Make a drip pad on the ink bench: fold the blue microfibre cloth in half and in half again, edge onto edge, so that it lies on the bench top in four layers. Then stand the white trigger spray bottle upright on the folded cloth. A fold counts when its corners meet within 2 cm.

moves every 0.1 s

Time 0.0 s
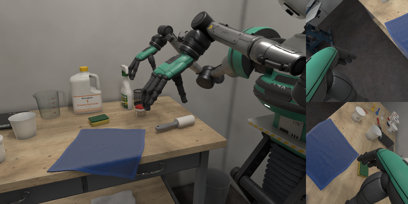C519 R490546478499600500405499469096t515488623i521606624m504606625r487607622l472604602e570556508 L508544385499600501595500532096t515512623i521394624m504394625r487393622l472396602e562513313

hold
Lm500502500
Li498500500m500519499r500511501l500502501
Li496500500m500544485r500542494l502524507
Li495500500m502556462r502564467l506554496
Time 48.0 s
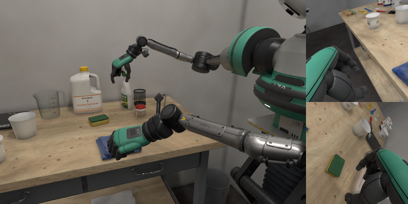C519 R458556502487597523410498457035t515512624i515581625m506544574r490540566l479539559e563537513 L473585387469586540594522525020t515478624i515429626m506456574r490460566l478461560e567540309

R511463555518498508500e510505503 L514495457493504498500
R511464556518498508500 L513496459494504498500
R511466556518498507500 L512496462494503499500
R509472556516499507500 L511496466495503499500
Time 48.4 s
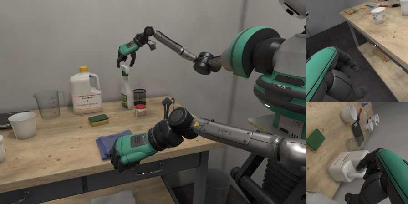C519 R462539528474584547412499453035t515512624i515581625m506544574r490540566l479539559e567539514 L479583368472590533596523518020t515478624i515429626m506456574r490460566l478461560e575535296

R506482553514499506500 L510497471496502499500
R501497543510499504500 L508498476497502499500
R496508530506500502500 L506498481497502499500
R496509516 L504499489498501499500
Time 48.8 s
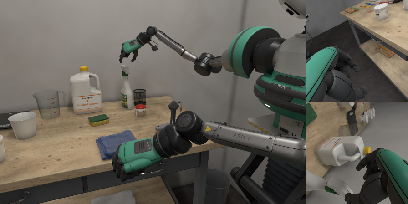C519 R462538544470577556412500453035t515512624i515581625m506544574r490540566l479539559e568540514 L483582358474592530596522514020t515478624i515429626m506456574r490460566l478461560e580532290

L501499496
hold
hold
hold
hold
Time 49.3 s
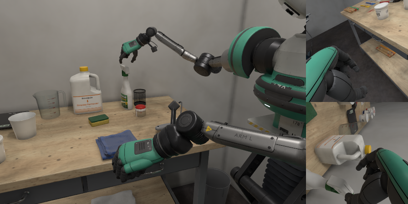C519 R462538545470577557412500453035t515512624i515581625m506544574r490540566l479539559e568540514 L483582358474592529596522514020t515478624i515429626m506456574r490460566l478461560e581532289

R498507488498500499500t500505500i500494500
R496515474495500498500t500511500i500489500
R495523459492501496500t500511500i500488500
R494527451490502496500t500503500i500499500
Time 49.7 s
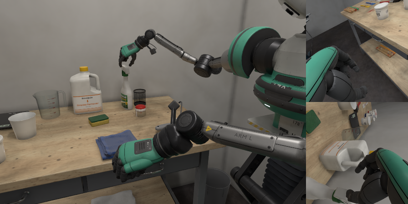C519 R461544536472581552412500453022t515521625i515572625m506544574r490540566l479539559e568542513 L483582358474592529596522514020t515478624i515429626m506456574r490460566l478461560e581532289

R493531445489502495500t501511498i501488498m500500499r500500499l500500499e499504498
R492533442488501495500t500501500i500498500m500499500r500499500l500500501
R493533442488501495500t500503500i500497500l500500501
R493534442487502495500t501513497i502488497m500500499r500500499l500500499
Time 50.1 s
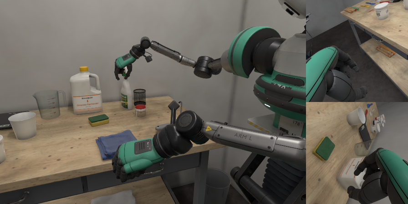C519 R458557512479589540410499455015t515525624i515567625m506543574r490540566l479539560e566544512 L483582358474592529596522514020t515478624i515429626m506456574r490460566l478461560e581532289

R492533442487502495500t500501500i499500500m500500501r500501500l501500500
R492533441488502495500t501510498i501490498m500500499r500501499l500500499
R492533441488501495500t499493502i498507502m500500501r500500501l500500501
R492533441488501495500i499505501
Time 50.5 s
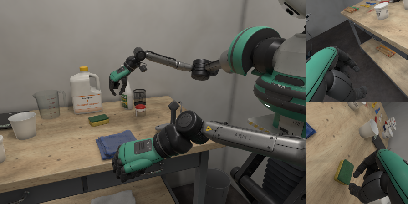C519 R455571488487596525409499458003t516533623i516560624m506543573r490540566l479539559e561547508 L483582358474592529596522514020t515478624i515429626m506456574r490460566l478461560e581532289

R492533442488502495500
R492533443488502495500
R493532446488501495500
R494529450489501496500
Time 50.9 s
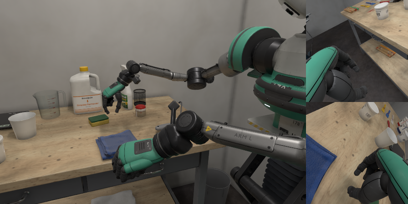C519 R452585464495600508408499461014t515526625i515567625m506543574r490540566l479539560e553556497 L483582358475592529596522514020t515478624i515429626m506456574r490460566l478461560e581532289

R495523460492501497500
R496516471494501498500
R498508485
hold
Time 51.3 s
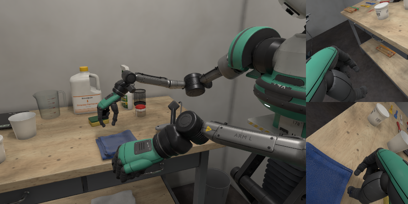C519 R450592451499600500408499462014t515526625i515567625m506543574r490540566l479539560e550561490 L483582358475592529596522514020t515478624i515429626m506456574r490460566l478461560e581532289

hold
hold
hold
R498507498
